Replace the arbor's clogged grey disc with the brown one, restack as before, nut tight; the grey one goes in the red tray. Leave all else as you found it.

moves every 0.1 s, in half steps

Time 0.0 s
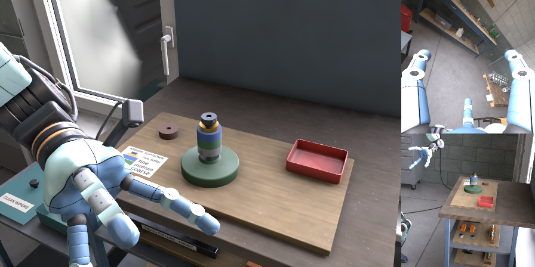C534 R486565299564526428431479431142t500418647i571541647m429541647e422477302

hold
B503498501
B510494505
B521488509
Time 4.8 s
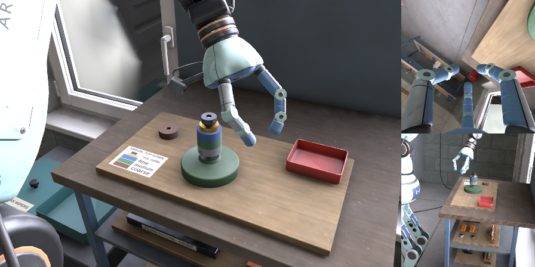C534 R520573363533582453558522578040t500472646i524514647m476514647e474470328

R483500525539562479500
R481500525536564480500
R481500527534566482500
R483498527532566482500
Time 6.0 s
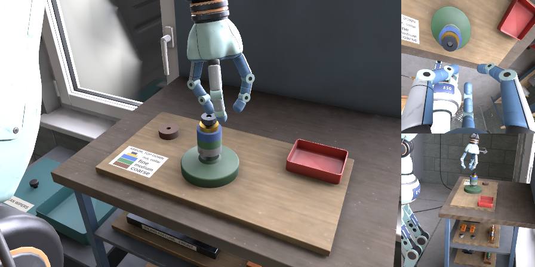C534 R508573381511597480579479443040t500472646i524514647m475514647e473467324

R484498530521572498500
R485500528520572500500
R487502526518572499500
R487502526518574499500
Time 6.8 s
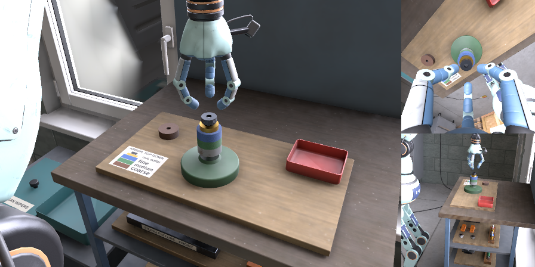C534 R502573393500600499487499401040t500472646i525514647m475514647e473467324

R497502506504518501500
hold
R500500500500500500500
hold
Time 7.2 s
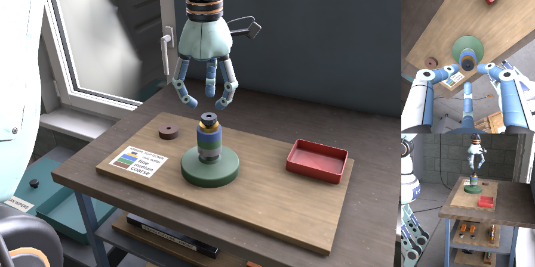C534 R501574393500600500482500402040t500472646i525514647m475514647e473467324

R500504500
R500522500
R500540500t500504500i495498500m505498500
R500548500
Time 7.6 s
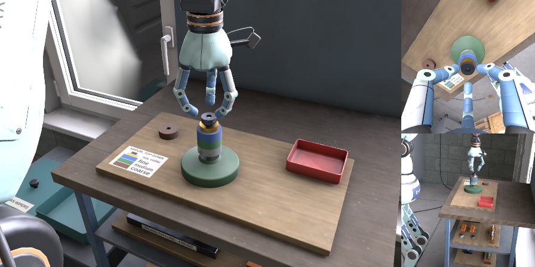C534 R501579393500600500482500402036t500474646i522513647m477513647e474468326

R500544500t500504500i495497500m505497500
R500528498t500504500i495497500m505497500
Rt500504500i495497500m505497500
R500500500t500499500i499499500m505497500
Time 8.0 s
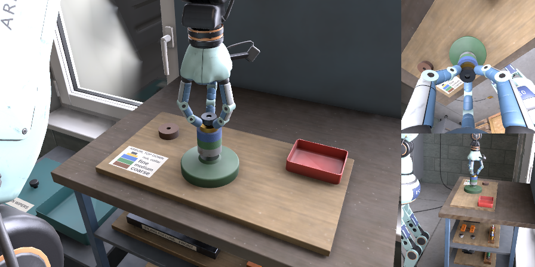C534 R502584393500600500482500402027t500477647i518511647m482510647e475470328

Ri500500499m503498500
Rt500507498i491494496m508496496
Rt500514495i483490491m515491491
R500500500500492500500
R500500500500452500500
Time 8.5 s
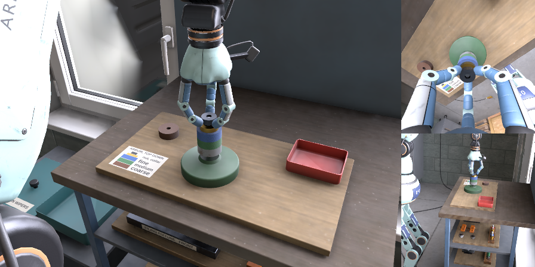C534 R501584393500600500483500401024t500478646i517510647m485509647e475470328

R500498500500412500500
R500498500498394500500
R500498502498390500500t500512495i484489492m515492492
R498498502500390500500t500514494i482488490m517491490
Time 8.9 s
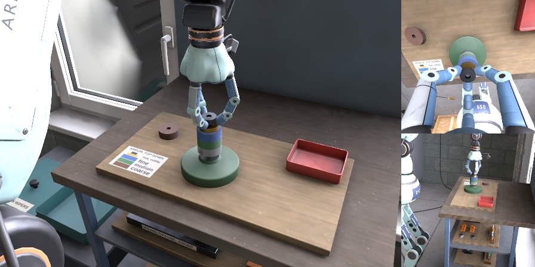C534 R502584393500600500555500416024t500478646i517511647m485509647e475470329

R498500502500388500500t500515493i480486488m519489488
R498500502500390500500t500515493i479485487m520488488
R498498502498392500500
R496498501498388500500m519488488
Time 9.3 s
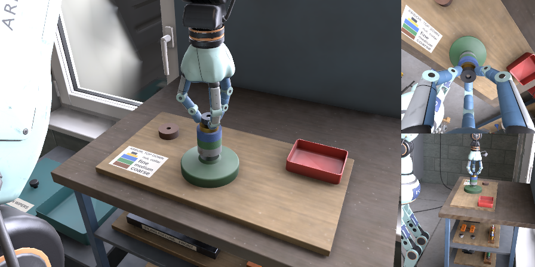C534 R502584393500600500599500484024t500479646i517512647m485510647e475470329

R496498501500388502500
R496498499500390502500
R496498499500390500500
R496498499498390500500
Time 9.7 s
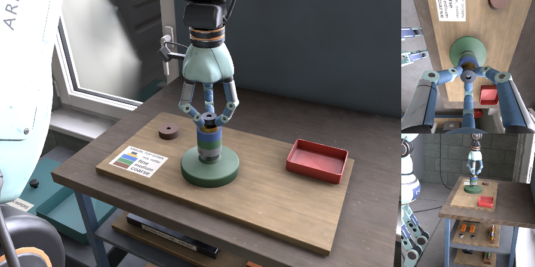C534 R502584393500600500578500563024t500480646i516512647m484510647e475470328

R494498499498390500500
R494498497500390500500
R496498497500388500500i481483488m521489488
R496498497498390500500
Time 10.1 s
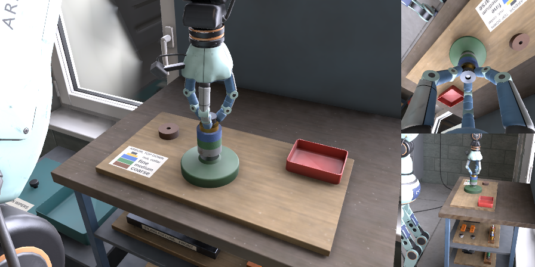C534 R502584394500600501505499600024t500480646i515513646m483510647e475470328

R496498497498390500500
R497498495498390500500i482483488m522490488
R497498495498390500500
R497498495498388500500
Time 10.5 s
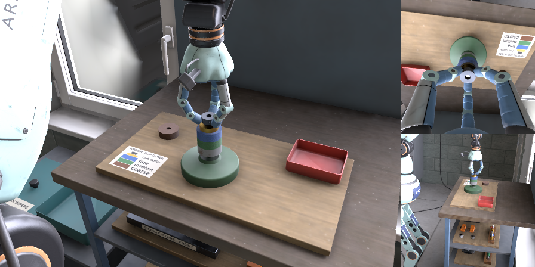C534 R502584394500600500438500578024t500479646i515512646m483510647e475470328

R499498496498388500500m523490487
R499498496498390500500
R499498496498390500500
R499500496500388500500
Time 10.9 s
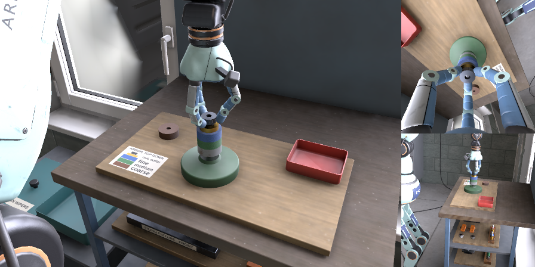C534 R502584394500600500400500496024t500479646i516511646m484509647e475470329

R499498496500388500500
R500498498498390500500
R500500498498396500500t500512495i486488491m517493491
R500498498500434500500t500504499i495496498m506498498
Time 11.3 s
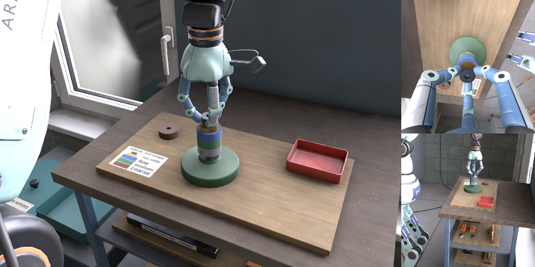C534 R501584393500600500428499430024t500478646i516511647m484509646e475470329

R500498498500476500500t500499500i500501500m499500500
Rt500497500i502502500m497502500
R500500500t500496500i504502500m496503500
Rt500495499i506503499m493504499
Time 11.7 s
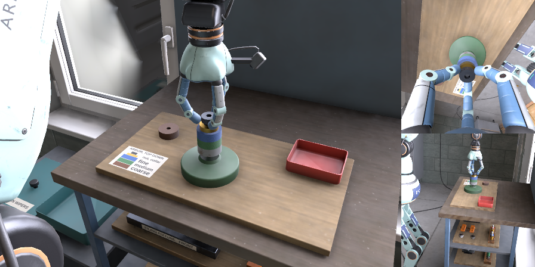C534 R501584393500600500443500418030t500474647i519512647m481511647e475470328

Rt500498500i505502500m495503500
R500500500500508500500i503501500
R500500500502546500500t500501500
R500500500502588500500
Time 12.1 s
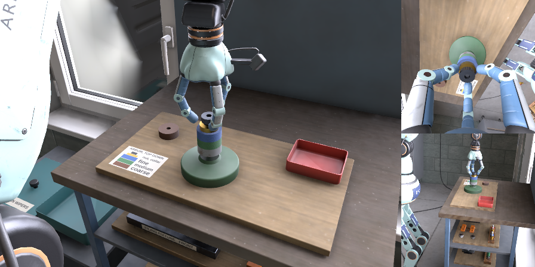C534 R501584393500600500438500422039t500472647i523514647m477513647e475470328

R500500500500606500500i500499500
R500500500500610500500
R500500500500610500500
R500500500500610500500
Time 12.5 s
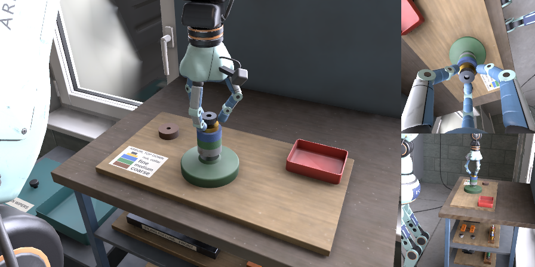C534 R501584393500600500400500500038t500473646i523513647m476513647e475470328

R500500500500610500500
R500500500500610500500
R500500500502610500500
R500500500502610500500
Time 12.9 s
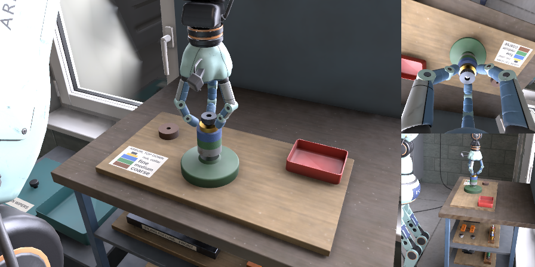C534 R501584393500600500432500574038t500473646i523513647m476513647e475470328

R500500500500612500500
R500500500500612500500
R500500500502610500500
R500500500502610500500
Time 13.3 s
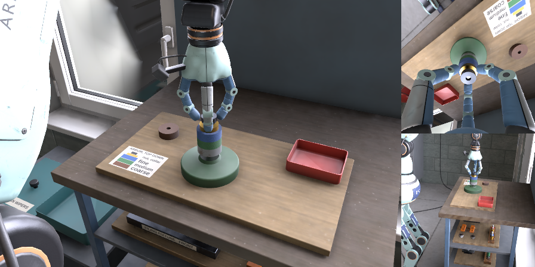C534 R501584393500600500510500600038t500473646i523513647m476513647e475470328

R500500500500612500500
R500500500500610500500
R500500500502610500500
R500500500502610500500
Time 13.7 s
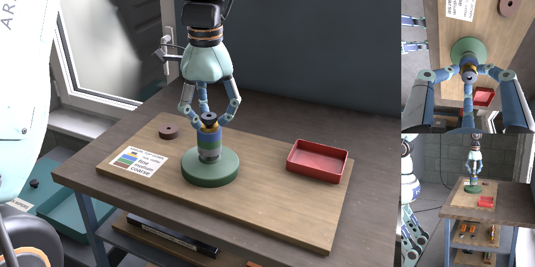C534 R501584393500600500581500559038t500473646i523513647m476513647e475470328

R500500500502610500500
R500500500502610500500
R500500500500612500500
R500500500500610500500t500504500i496498500m505497500
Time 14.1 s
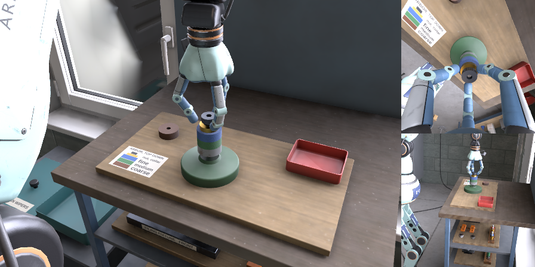C534 R501584393500600500598500480038t500473646i523513647m476513647e475470328

R500500500502612500500
R500500500502602500500t500504500i496497500m505497500
R500500500500564500500t500504500i499500500m505497500
R500500500500522500500t500504501m505497500
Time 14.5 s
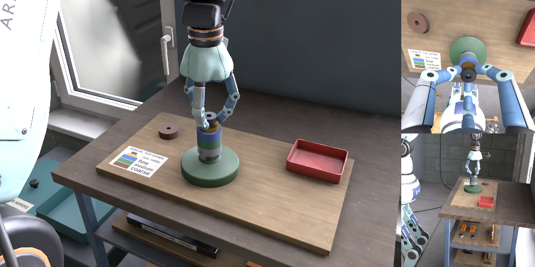C534 R502584393500600500563500422028t500478646i521511647m482510647e475470328

R500500500500504500500t500502501i500501500m505497500
Rt500503498i493496497m505497497
Rt500509495i485491493m512493493
R500500500500492500500t500511494i483490492m514492491
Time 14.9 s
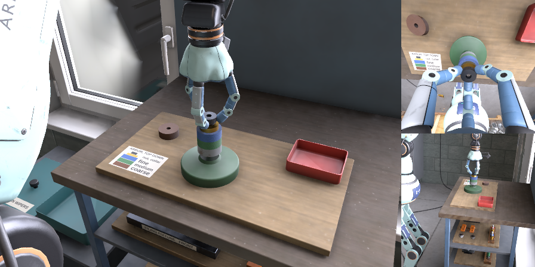C534 R502584393500600500561500421025t500479646i520511646m484509647e475470328

R500500500500454500500i485491493
R500498500500412500500
R500498500500392500500m514493493
R500498502500390500500t500512495i484489491m516492491
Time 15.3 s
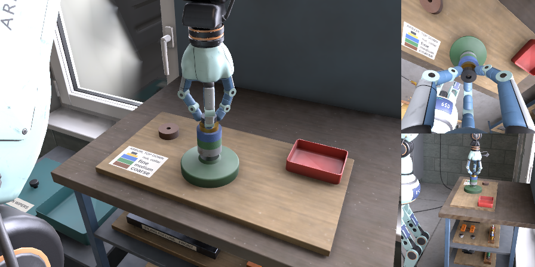C534 R502584393500600500593500464025t500480646i519512646m484509646e475470328

R498498502498390500500t500513494i482487490m518491490
R498498502498390500500t500514493i481486489m521490488
R498498502500388500500
R498498500500388500500
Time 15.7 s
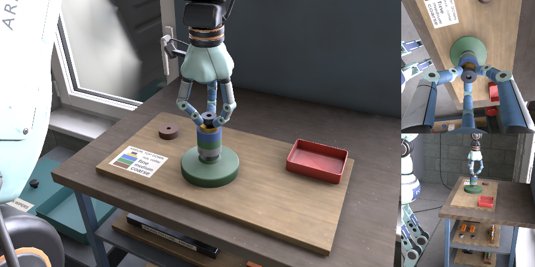C534 R502584393500600500589500546024t500481645i518511646m484509646e475470328

R496498499500390500500
R496498501498390500500
R496498499498388500500
R496498499498390500500
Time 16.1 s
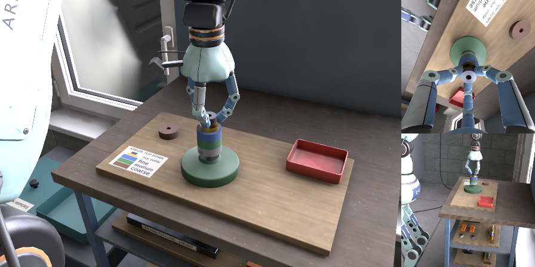C534 R502584393500600500526500597024t500481645i518511646m483509646e475470328

R494498499498390500500
R494498499498390502500
R494498497498390502500
R496498497498388500500i484486490
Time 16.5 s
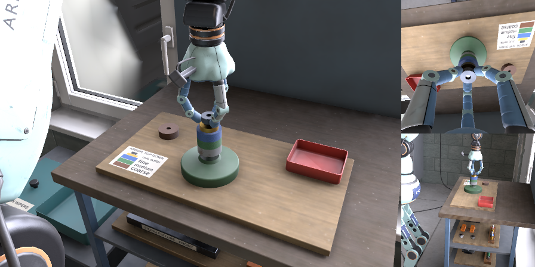C534 R502584394500600500446500584024t500480646i517511646m483508647e475470328

R496498497500390500500
R497498495500390500500
R497498495498388500500t500515493i484486490m523491487
R497498495498388500500
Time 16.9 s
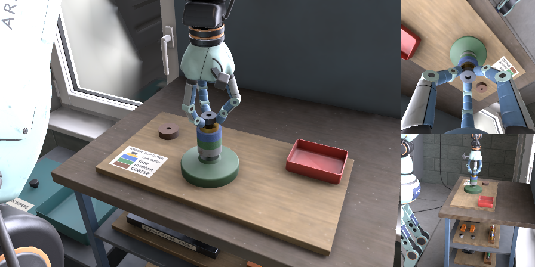C534 R502584394500600500401500516024t500479646i518510646m483508646e475470328

R497498495498390500500
R499498496498390500500
R499498496500390500500
R499498496500396500500t500512495i487490493m517494492
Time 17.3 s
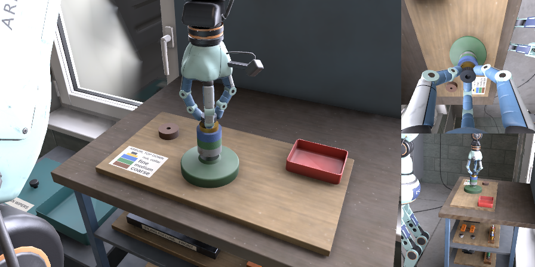C534 R501584394500600500422500438024t500479646i518509646m484508646e475470328

R501498496500434500500t500504499i495497498m506498498
R500498498500474500500t500499500i500501500m499500500
Rt500497500i502502500m497502500
R500500498t500496500i504502500m496503500
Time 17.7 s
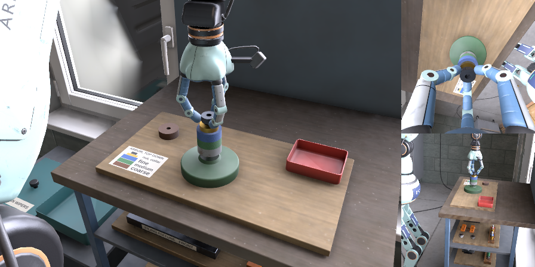C534 R501584393500600500444500417028t500477647i519511647m482508647e475470328

hold
Rm497502500
R500500500500508500500i501501500m497502500
R500500500500546500500m498502500
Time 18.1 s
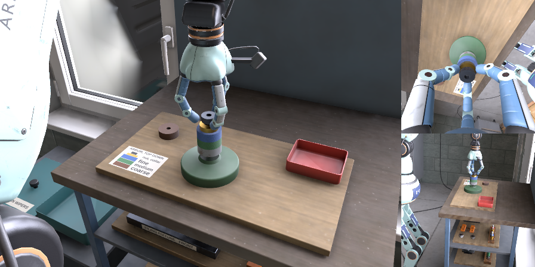C534 R501584393500600500442500419036t500474647i523512647m478512647e475470328

R500500500500588500500
R500500500500608500500
R500500500500610500500
R500500500500610500500
